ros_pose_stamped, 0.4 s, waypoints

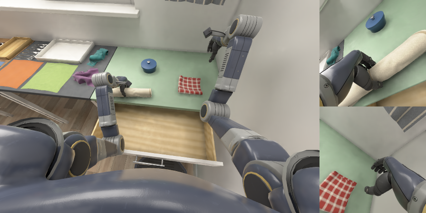R 664 -202 1032, 14 0 -99, 99 0 14, 60, tips 15 9 124, 21 84 125, 4 84 125, -13 84 122, -27 87 109. L 520 286 833, 0 0 -100, -100 0 0, 38, tips 19 -3 124, 25 -57 126, 4 -55 127, -13 -54 122, -28 -101 104. Base. Head 7 60. Camera 101 9 1396, 49 6 -87, 12 -99 0
right_pose: {position: {x: 0.6639, y: -0.2019, z: 1.0319}, orientation: {x: 0.705, y: 0.706, z: 0.050, w: 0.050}}
right_gripper: {position: 0.0598}
right_thumb: {thumb_x: 0.0149, thumb_y: 0.0093, thumb_z: 0.1245}
right_index: {index_x: 0.0212, index_y: 0.0843, index_z: 0.1252}
right_middle: {middle_x: 0.0040, middle_y: 0.0840, middle_z: 0.1255}
right_ring: {ring_x: -0.0128, ring_y: 0.0842, ring_z: 0.1217}
right_little: {little_x: -0.0273, little_y: 0.0867, little_z: 0.1092}
left_pose: {position: {x: 0.5195, y: 0.2856, z: 0.8333}, orientation: {x: 0.708, y: -0.706, z: 0.001, w: 0.000}}
left_gripper: {position: 0.0380}
left_thumb: {thumb_x: 0.0186, thumb_y: -0.0028, thumb_z: 0.1242}
left_index: {index_x: 0.0252, index_y: -0.0566, index_z: 0.1263}
left_middle: {middle_x: 0.0041, middle_y: -0.0551, middle_z: 0.1265}
left_ring: {ring_x: -0.0129, ring_y: -0.0541, ring_z: 0.1224}
left_little: {little_x: -0.0276, little_y: -0.1014, little_z: 0.1039}
base: {forward: 0.0000, left: 0.0000, turn_left: 0.000}
head: {pan: 0.119, tilt: 1.049}

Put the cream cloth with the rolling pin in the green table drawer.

right_pose: {position: {x: 0.6637, y: -0.2022, z: 1.0321}, orientation: {x: 0.705, y: 0.706, z: 0.051, w: 0.050}}
right_thumb: {thumb_x: 0.0149, thumb_y: 0.0090, thumb_z: 0.1245}
right_index: {index_x: 0.0212, index_y: 0.0845, index_z: 0.1252}
right_middle: {middle_x: 0.0041, middle_y: 0.0842, middle_z: 0.1255}
right_ring: {ring_x: -0.0128, ring_y: 0.0844, ring_z: 0.1217}
right_little: {little_x: -0.0271, little_y: 0.0867, little_z: 0.1092}
left_pose: {position: {x: 0.5189, y: 0.2841, z: 0.8554}, orientation: {x: 0.708, y: -0.707, z: 0.000, w: 0.001}}
left_gripper: {position: 0.0232}
left_thumb: {thumb_x: 0.0175, thumb_y: -0.0418, thumb_z: 0.1181}
left_index: {index_x: 0.0196, index_y: -0.0371, index_z: 0.1180}
left_middle: {middle_x: 0.0043, middle_y: -0.0434, middle_z: 0.1206}
left_ring: {ring_x: -0.0114, ring_y: -0.0472, ring_z: 0.1200}
left_little: {little_x: -0.0276, little_y: -0.1016, little_z: 0.1042}
base: {forward: 0.0000, left: -0.0001, turn_left: 0.000}
